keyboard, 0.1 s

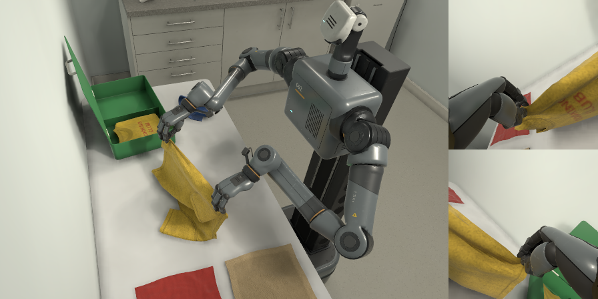R -172 923 987, -26 95 -18, -79 -32 -52, 0, tips 14 51 118, 24 58 124, 6 61 126, -13 52 121. L 33 926 680, -26 95 -18, 80 31 52, 0, tips 15 -47 120, 24 -58 125, 6 -58 124, -13 -51 121. Base. Camera 1106, 4 70 71, 100 -5 0

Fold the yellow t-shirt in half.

R> d7 f7 w2 L> d9 f7 w3
